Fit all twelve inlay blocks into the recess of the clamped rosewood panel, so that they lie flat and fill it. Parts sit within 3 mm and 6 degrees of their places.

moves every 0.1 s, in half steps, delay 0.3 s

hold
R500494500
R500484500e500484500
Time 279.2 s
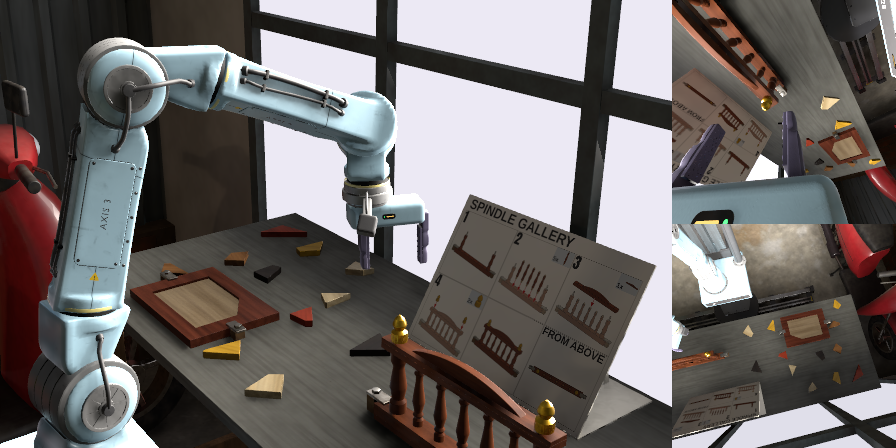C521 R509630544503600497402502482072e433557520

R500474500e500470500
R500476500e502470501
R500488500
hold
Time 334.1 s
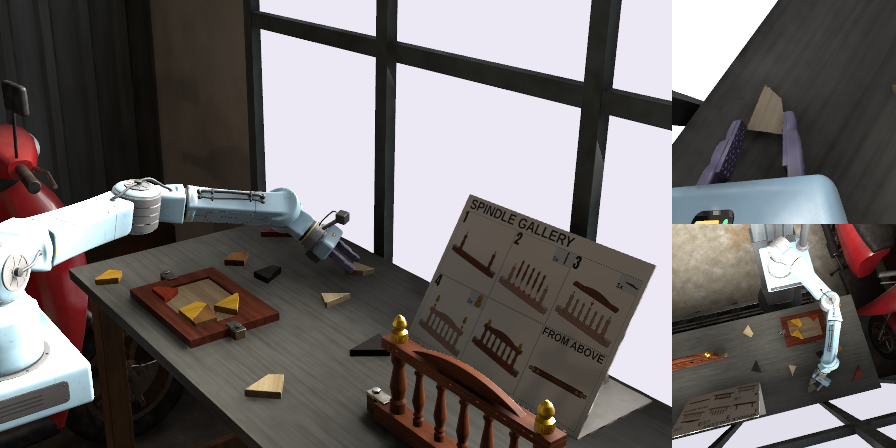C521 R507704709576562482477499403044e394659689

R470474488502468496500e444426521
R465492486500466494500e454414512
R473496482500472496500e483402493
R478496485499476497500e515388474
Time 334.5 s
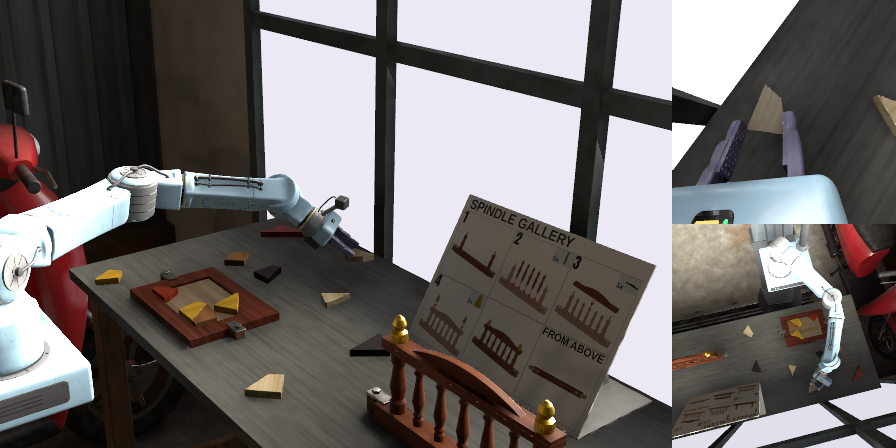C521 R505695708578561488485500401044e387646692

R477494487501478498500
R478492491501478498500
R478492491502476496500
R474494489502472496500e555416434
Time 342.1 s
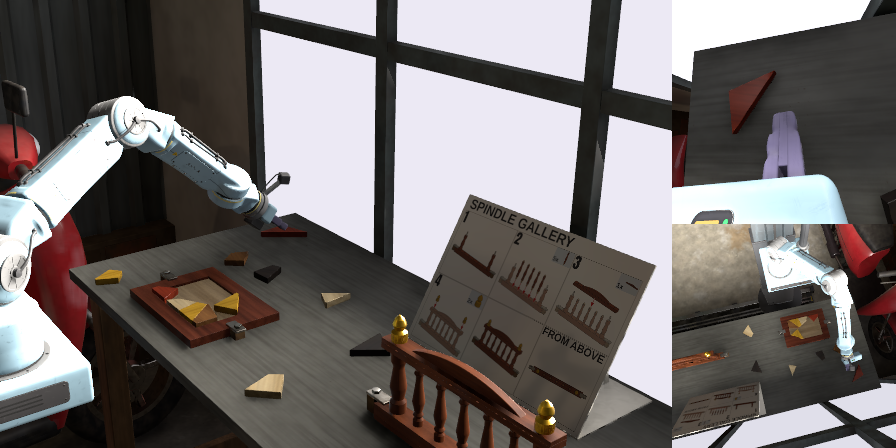C521 R467697755558568545561500421000e390618684

hold
hold
hold
hold
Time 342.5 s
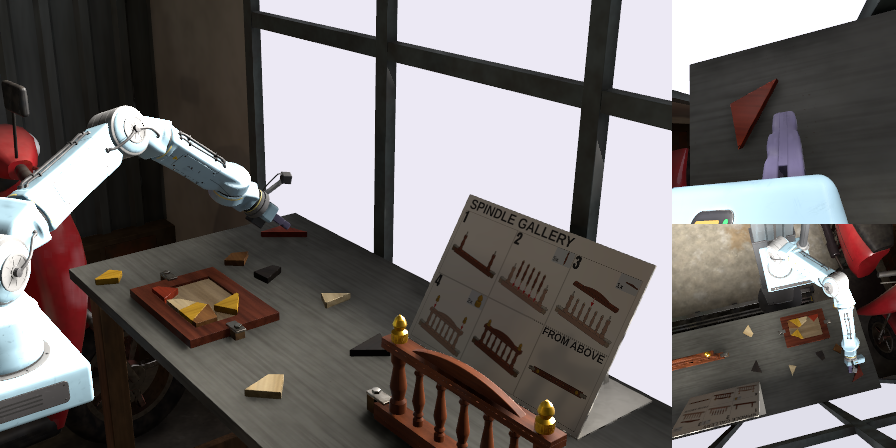C521 R468698756560568543558500419000e390619685

hold
R525514519
R551530538
R556540538500502500500
R532534522
R511524509
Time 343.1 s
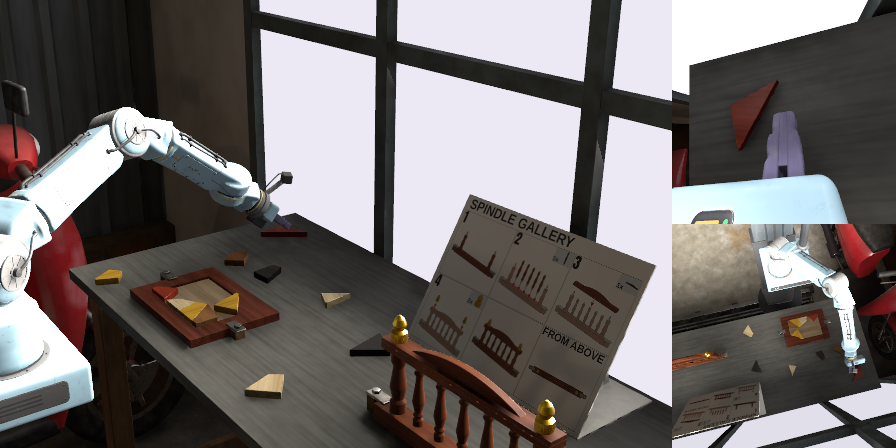C521 R471700759560567543558500419000e396627685

R503516503
R501506503
R495502507
R490500513
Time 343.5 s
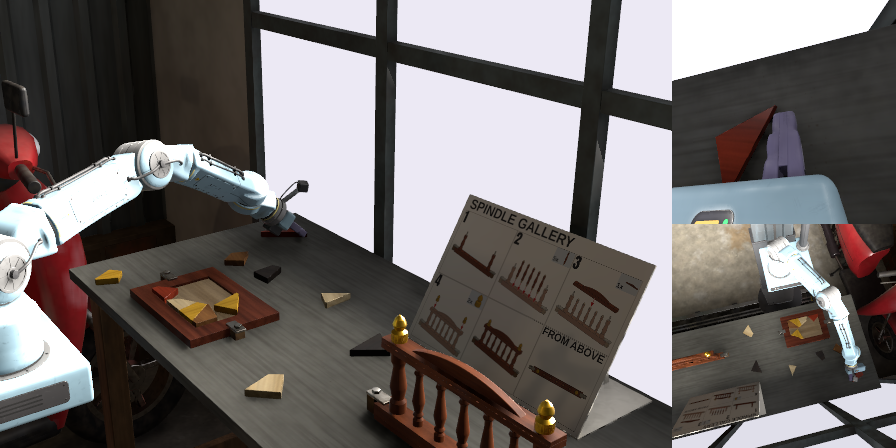C521 R478706763561567542558500418000e401637684

R484500519
R483500521
R489500517
R494500509
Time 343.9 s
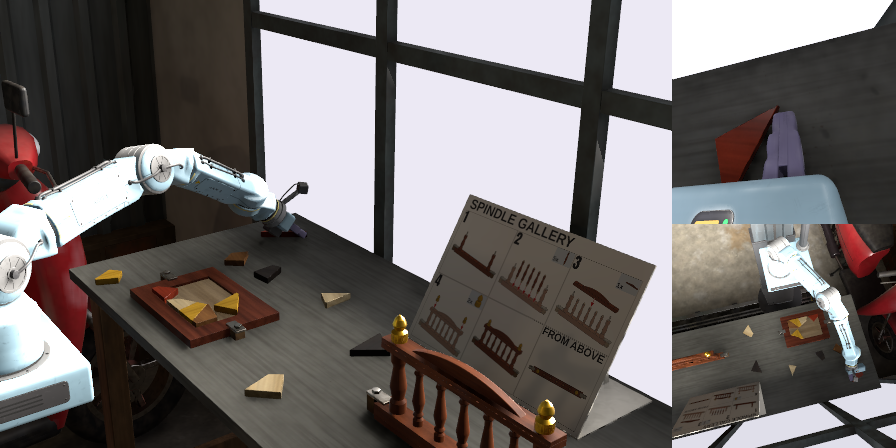C521 R476707765561567542558500418000e400639685

hold
hold
hold
R500456500
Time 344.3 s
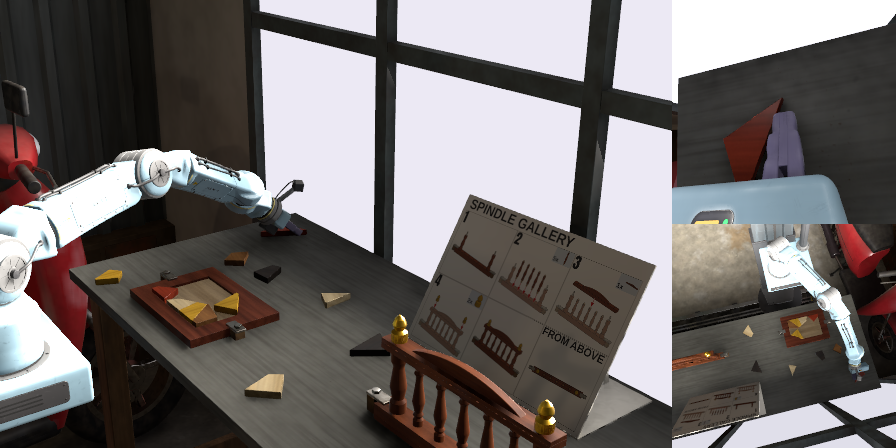C521 R474707768561567542558500418000e399640686

R496420498500502500540
R471428492502516496540
R441468485502532494540
R429486484504538491540
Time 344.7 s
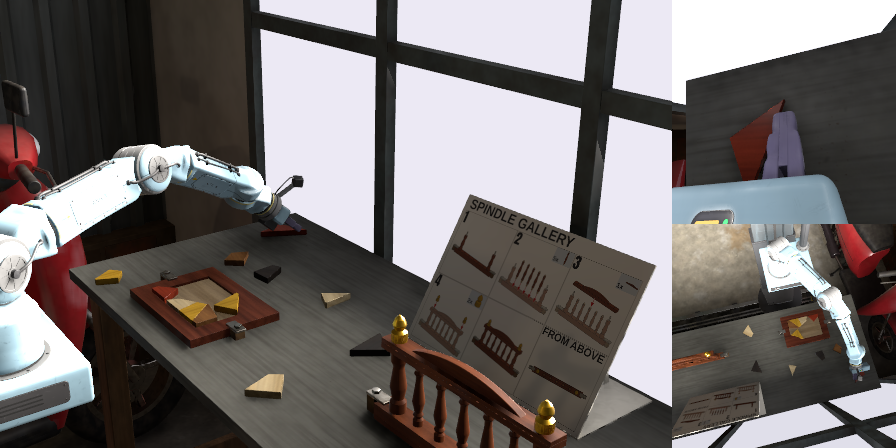C521 R474698768561567542557500418000e399634685

R445506482504532491540
R462534487502524494527
R479534494502514496500
hold
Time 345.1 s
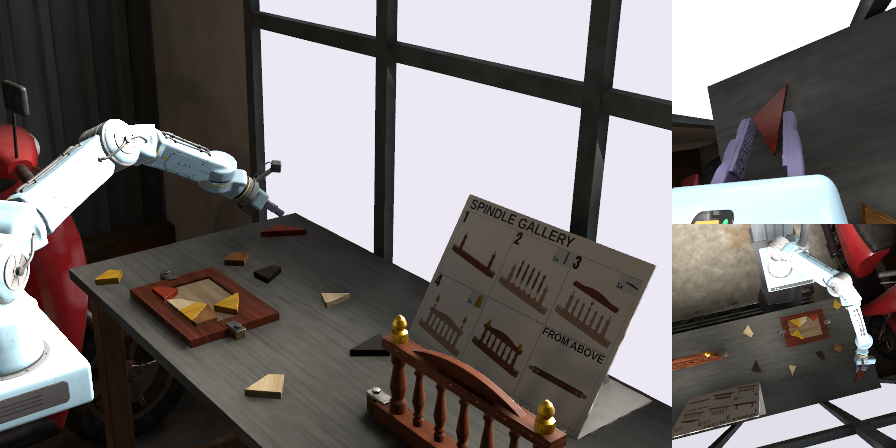C521 R462694765573563528537499407048e379629692

hold
hold
hold
hold
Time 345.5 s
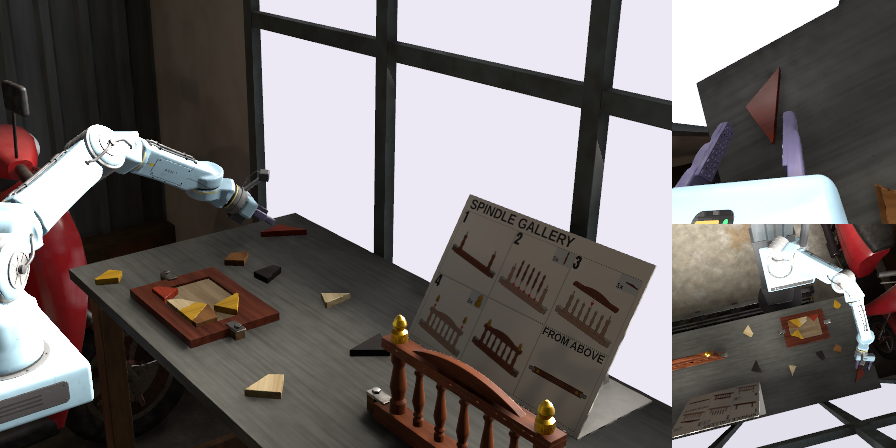C521 R459698764575561524531499405060e374632694

hold
R500486500
R506472491499504502497
R537470457497522512500e531474487
R567478426495538522500e563480478
R554488442497530518500
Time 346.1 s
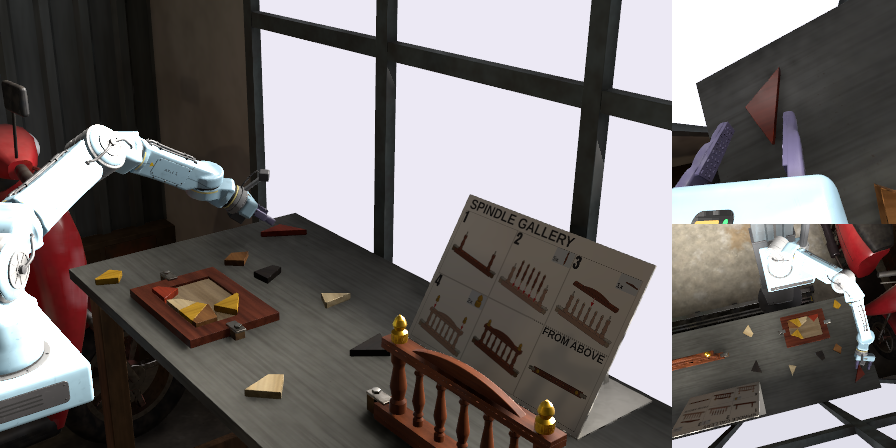C521 R459696764575561524531499405060e375630693

R517494479
hold
hold
hold
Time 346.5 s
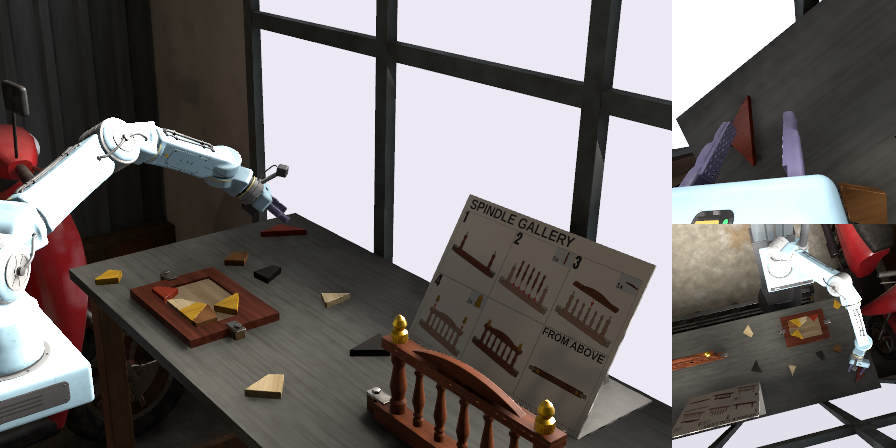C521 R469692752571570508512500401057e383627690

hold
B500504500
B500516500
B500531500
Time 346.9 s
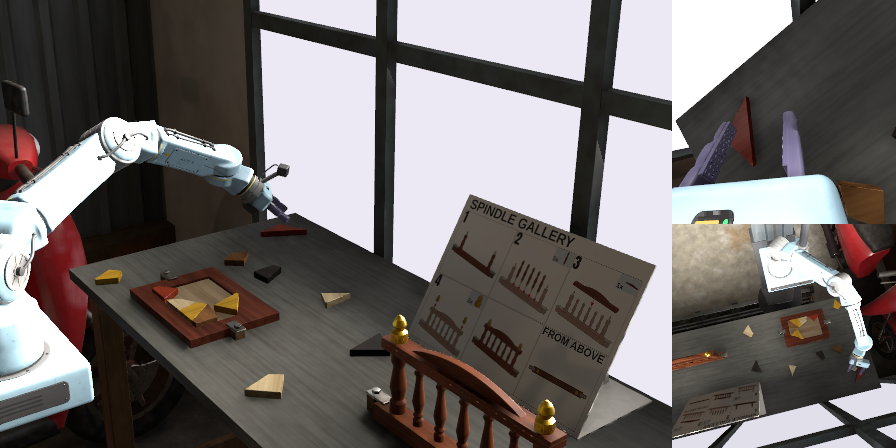C521 R469692753571570508512500401057e383627690

B500539500
B500535499
B500521499
hold
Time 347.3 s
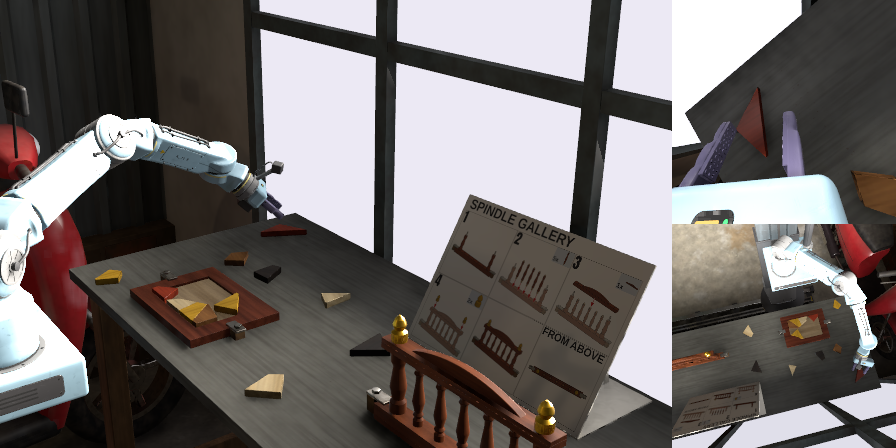C521 R462692762571570508512500401057e377627699

hold
hold
hold
hold
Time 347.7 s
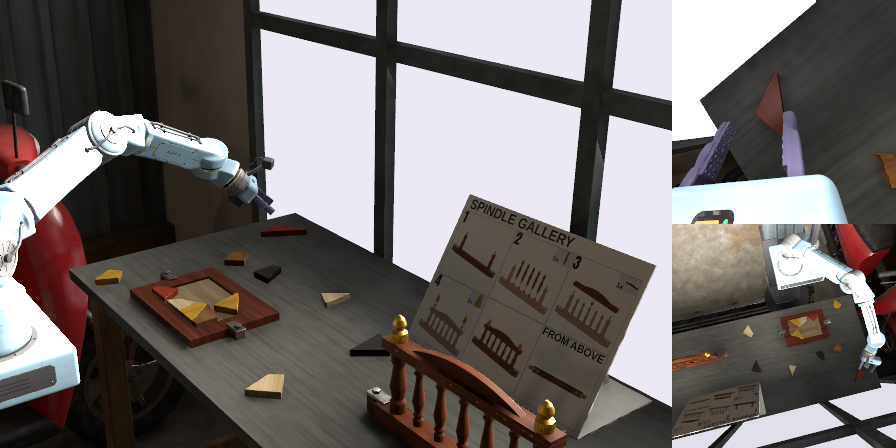C521 R460692766571570508512500401057e374627703

hold
R499520502
R497538501
R500530500
R500510500
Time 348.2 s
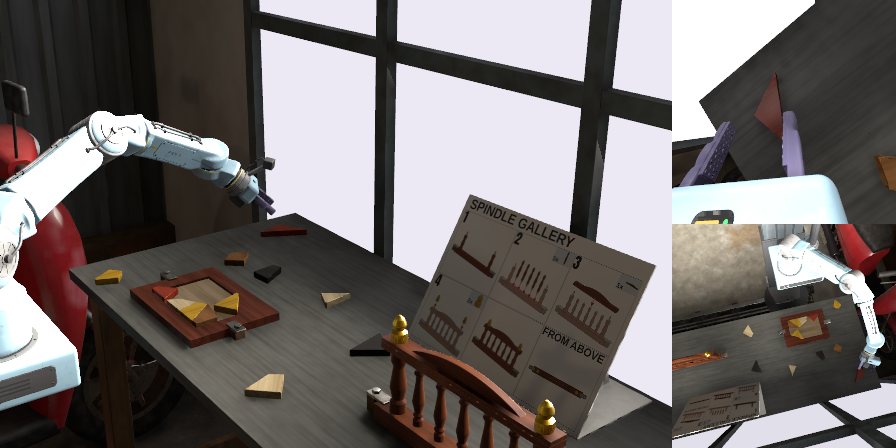C521 R460692766571570508512500401057e374628703

hold
hold
hold
hold
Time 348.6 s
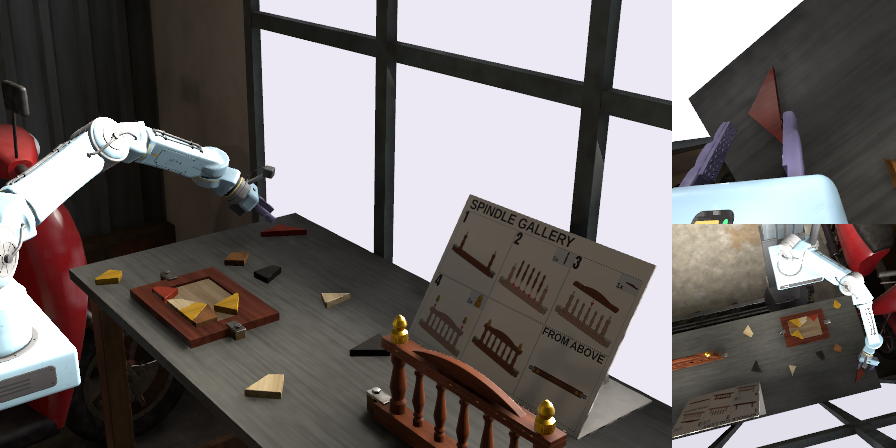C521 R459698766571570508512500401057e374631704

hold
R515520510
R529540518
R529546514
R519530508
R507516505500500500500
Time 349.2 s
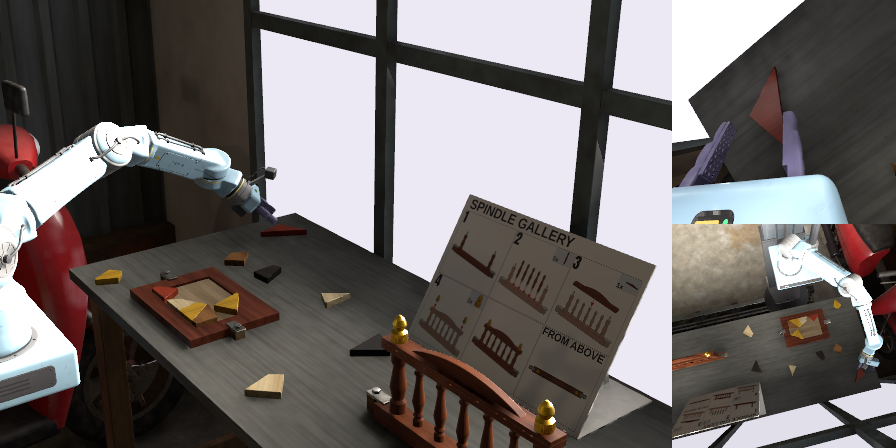C521 R461700767571570508512500401057e376633704

R504512502
R499504502
hold
hold
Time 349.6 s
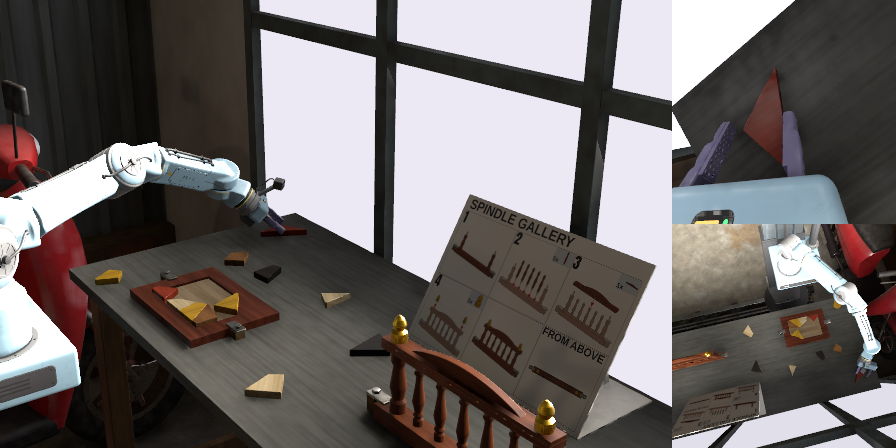C521 R465707769571570508511499401057e382645703

R500500500500500500485
hold
hold
hold
R500500500500500500493
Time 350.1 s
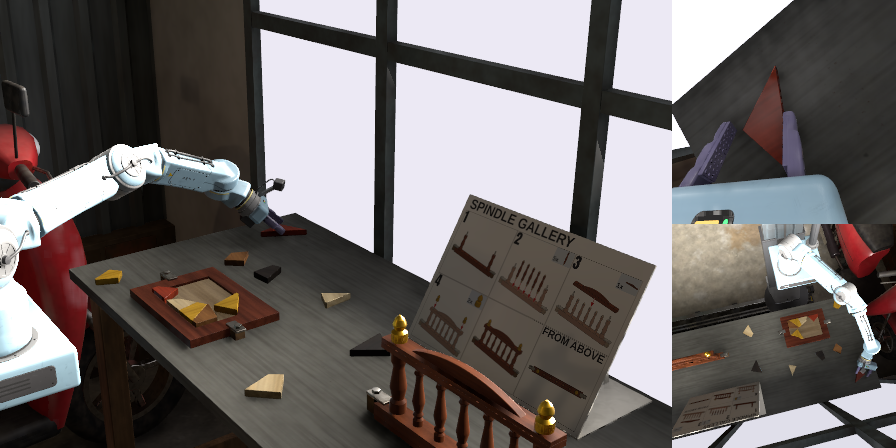C521 R465707769571570508512499401055e382645703

hold
R502500496
R515500478
R533500457
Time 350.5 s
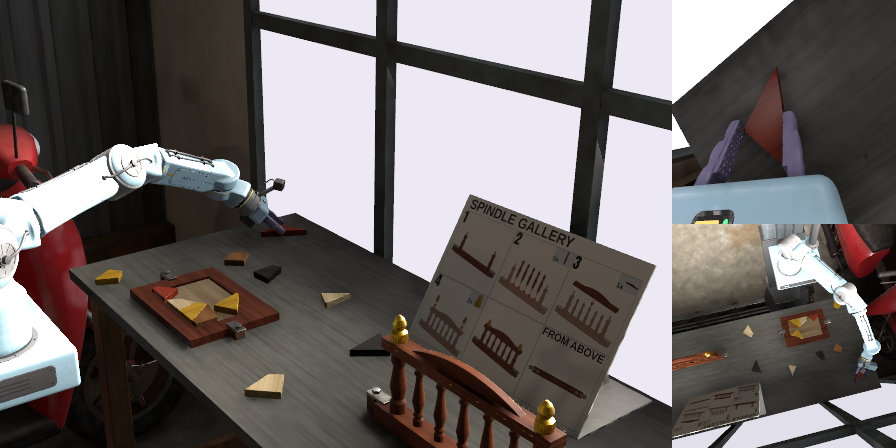C521 R465707769571570508511499401045e382645703

R549500438
R555500427
R553500429
R543500442
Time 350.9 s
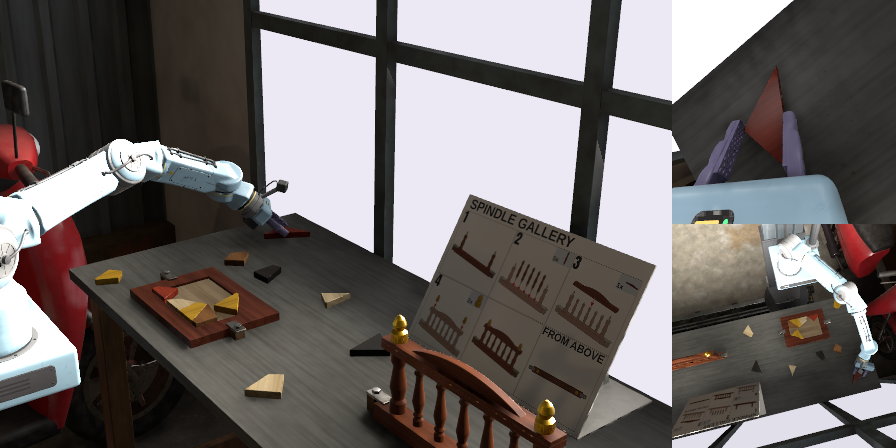C521 R469707763571570508512499401045e384639702

R528498462
R515498478
R506500491
hold
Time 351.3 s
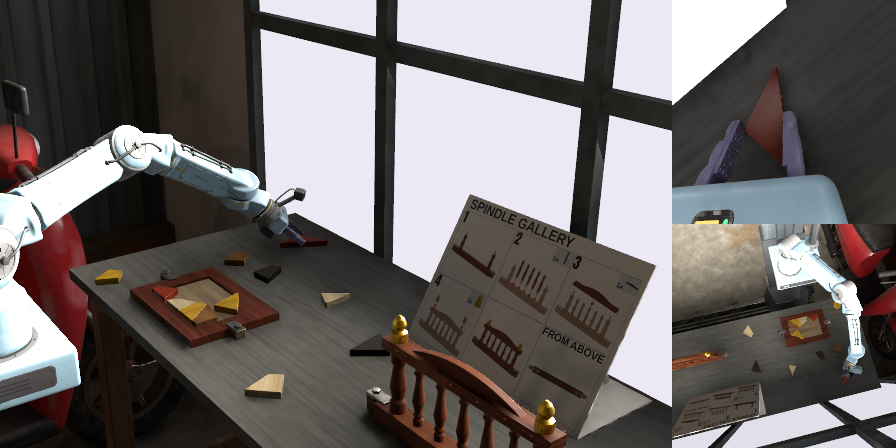C521 R480706749571570508511500401045e388632698

hold
hold
R500500500500500500512
hold
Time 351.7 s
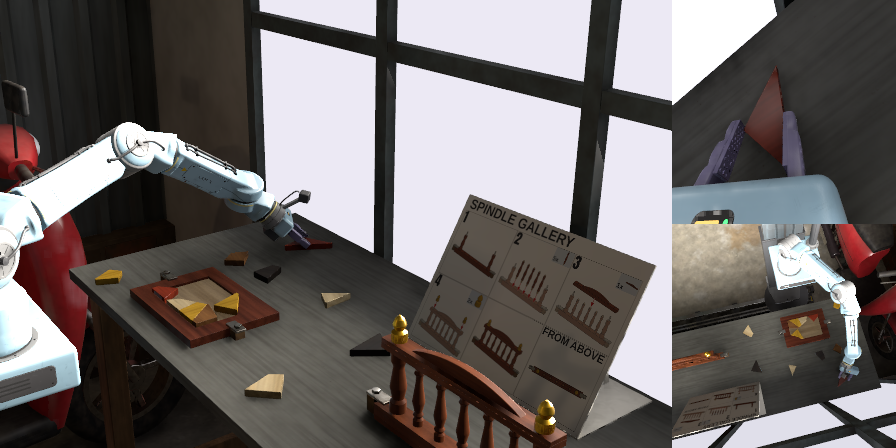C521 R481706747571570508511499401045e388632698

hold
hold
hold
R501500498
R500476496
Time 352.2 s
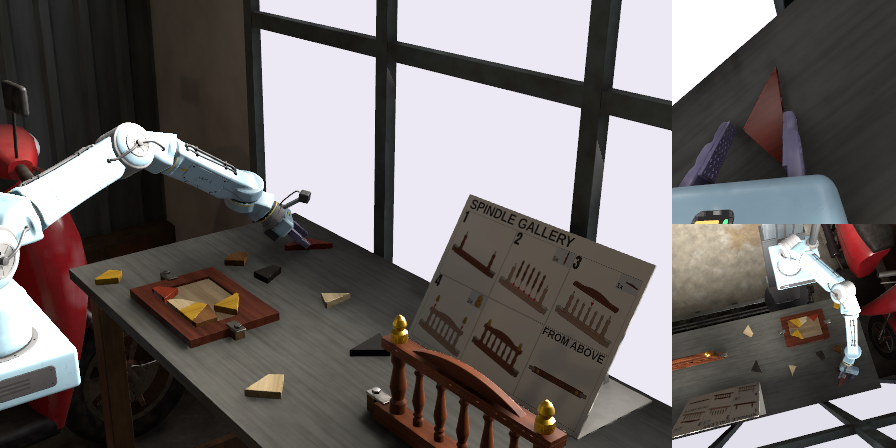C521 R481706747571570508511499401057e388632698

R502434496
R485432494500498494503
R458482481500498485500
R451514482500500483500
R474510489
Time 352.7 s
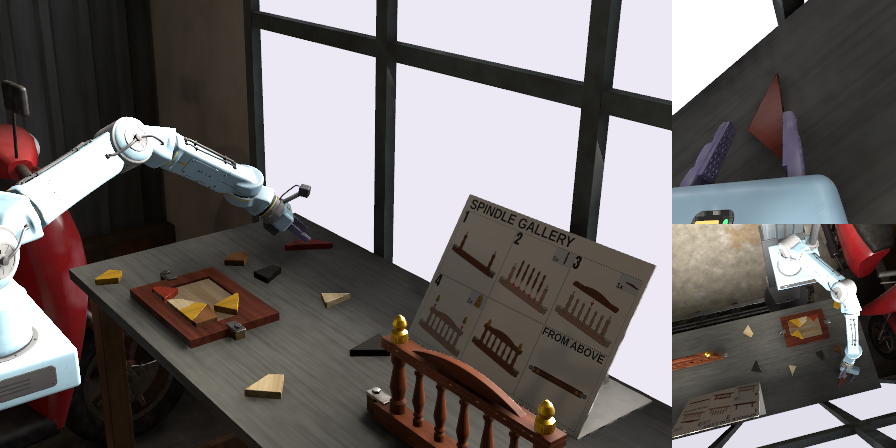C521 R481698746572569508512500401057e386624697

hold
hold
hold
hold
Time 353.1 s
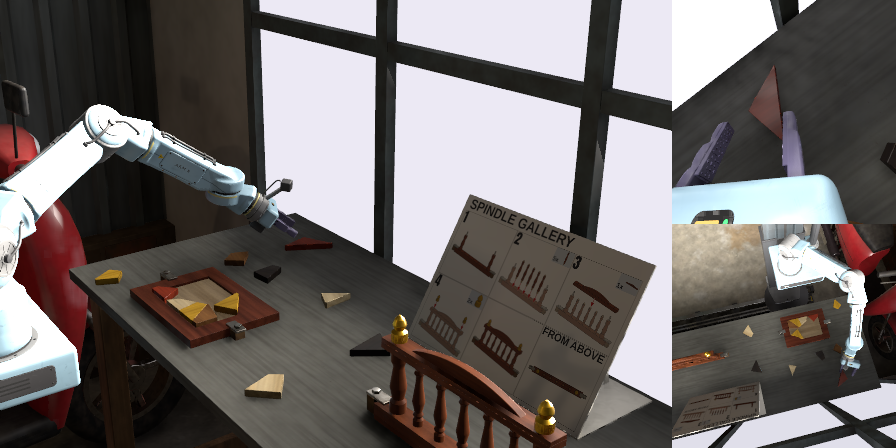C521 R474698743577563509512499401060e375624702

hold
hold
R521520513501500498494
R540536523501502498500
R536536517
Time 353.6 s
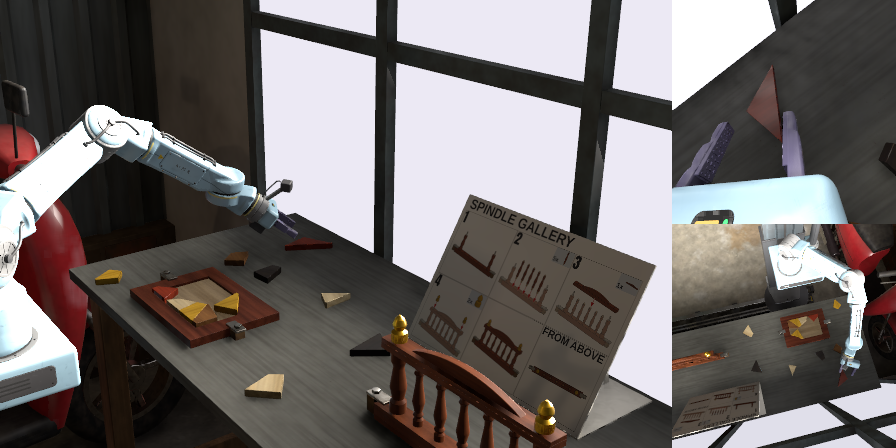C521 R474698743577563508512499401060e375624702

R519520506
R506510502
R503510503
hold
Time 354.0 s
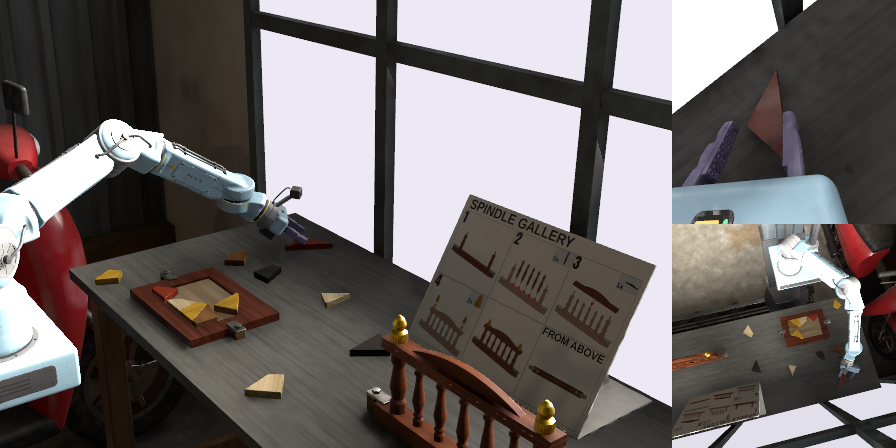C521 R480704746578562508511499401054e382633702

R499500502502500501487
hold
R500500500500500500500
R500500500500500500492
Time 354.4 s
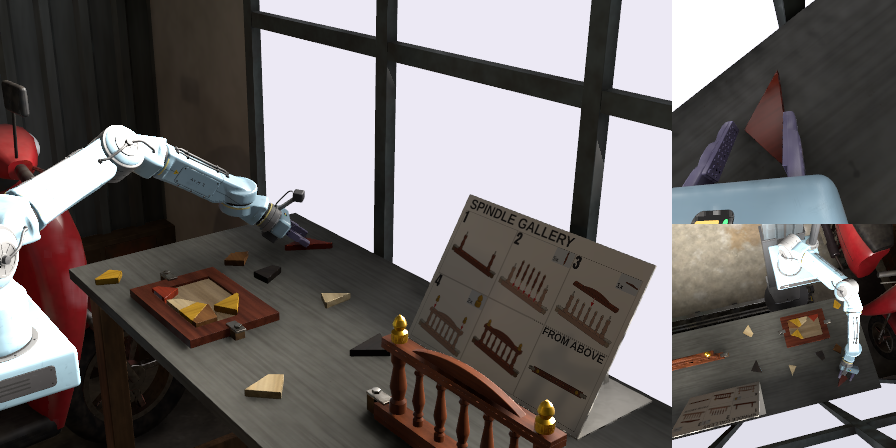C521 R481705747578562508511499401054e383634702

R500494500
R500466500
R497438497500502500504e491458496
R488446482498520504500
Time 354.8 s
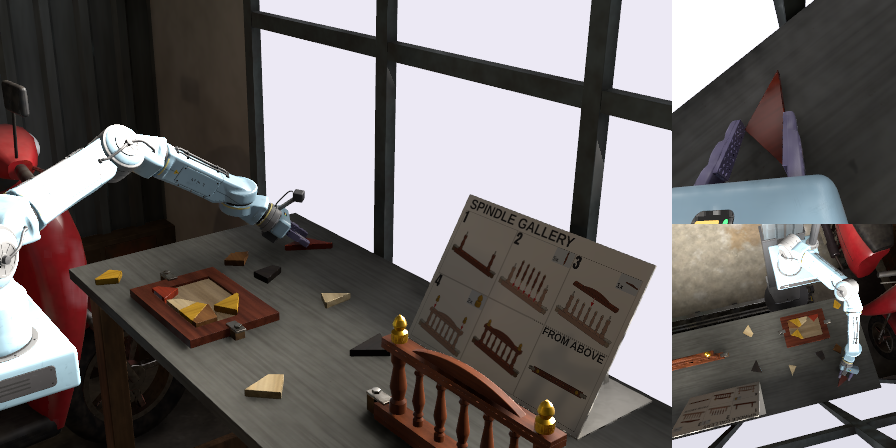C521 R481705747578562508511500401045e383634701

R478474465499542508500
R471488449500562511500
R462484439502572512500
R457486435504578510500
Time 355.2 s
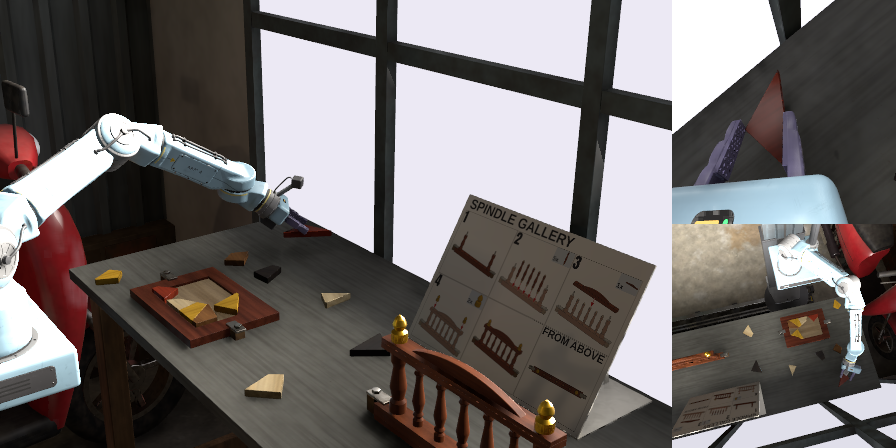C521 R479696744577564500501500400045e380627701

R457488435504578510500
R457492435503578508500
R455496434504580506500
R454500434504580506500
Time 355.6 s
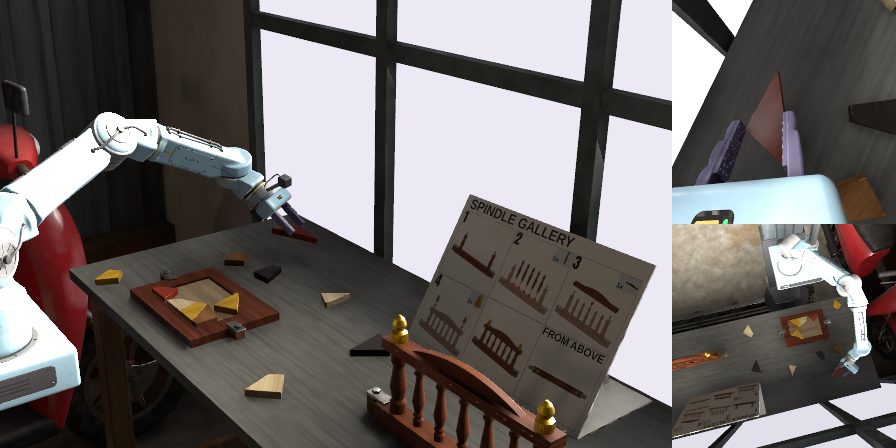C521 R471693732562570465450501413045e380629701

R455500434503580503500
R455500436501580503500
R455502436499580502500e523508490
R455502436497580501500
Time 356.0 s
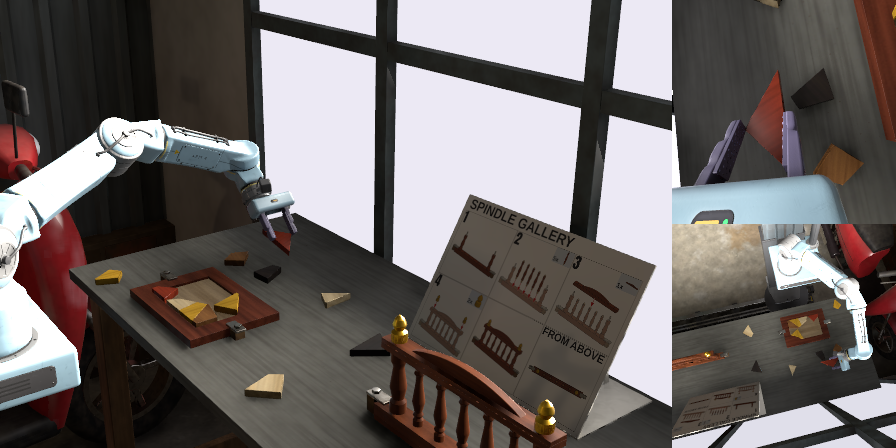C521 R461691718531574440411500454045e385631700

R456502439496578500500
R458502440495578502500
R455504441492578503500
R456508439491580505500e517490485
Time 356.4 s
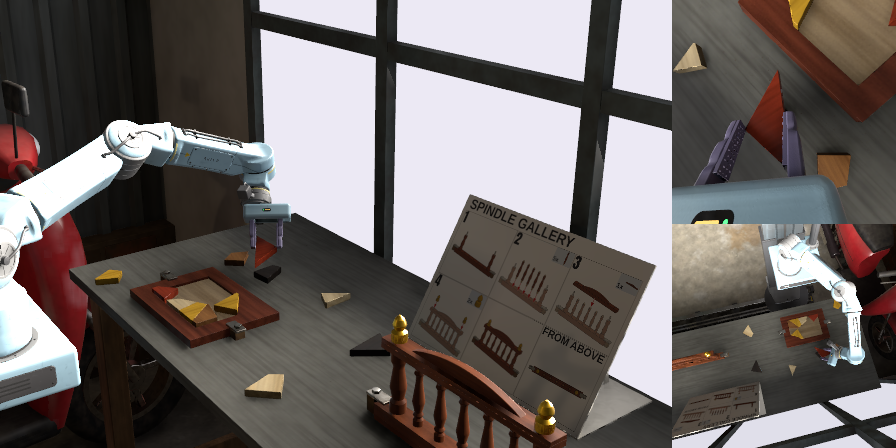C521 R451691705492574433401500512045e389630697

R456510439491580507500
R458514440490580509500
R459514442492576510500
R463514448494570510500e518498488
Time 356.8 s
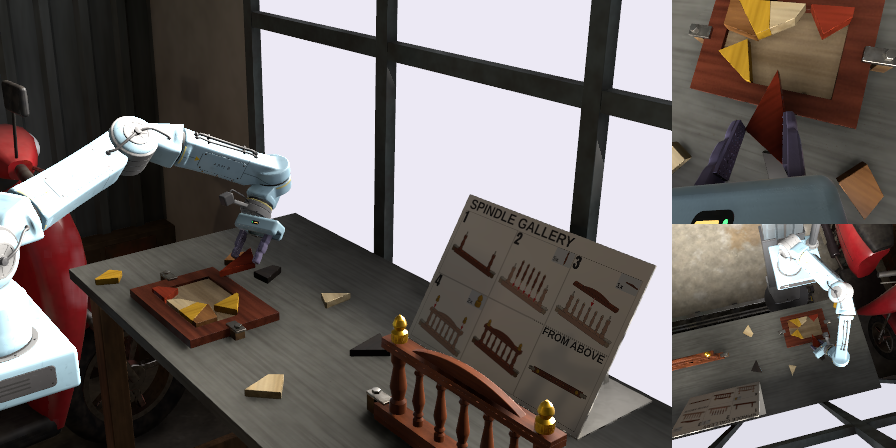C521 R441693693454570445423500564045e393628694

R470510458494556509500
R482508471497538507500
R492504484498522504500
R496502494
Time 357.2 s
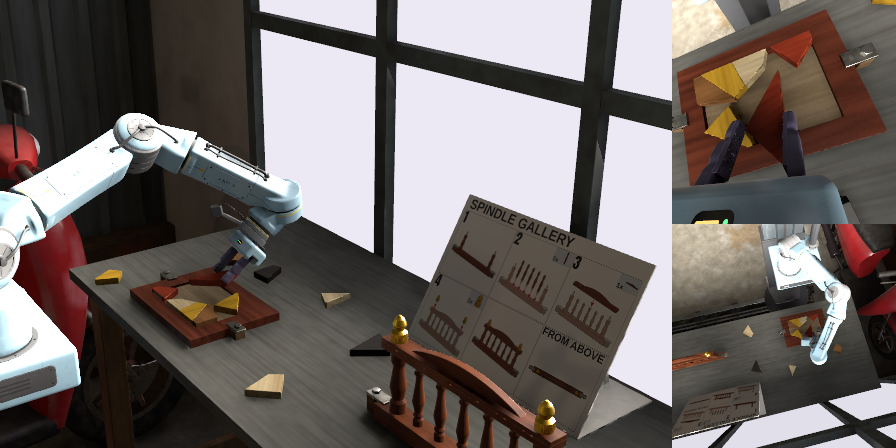C521 R432695681428564474466500594045e397626692

hold
hold
hold
hold
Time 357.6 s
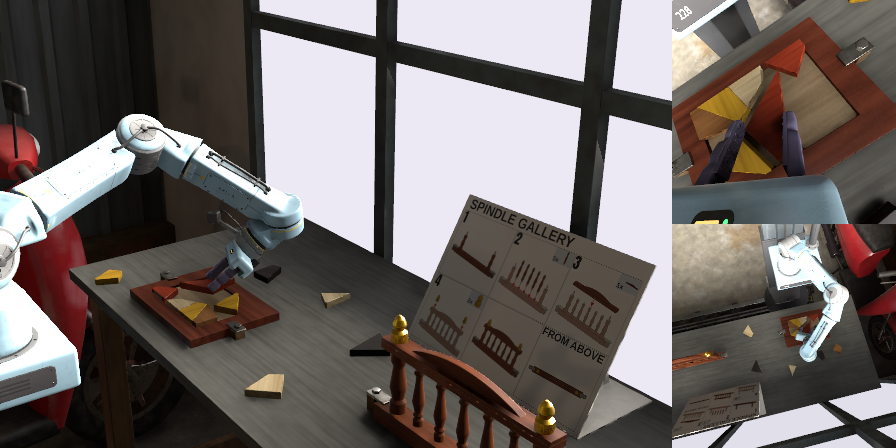C521 R430696679423562484480500598045e398626691

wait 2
R503500482
R505498465
R506498468
R504502484
R500506494
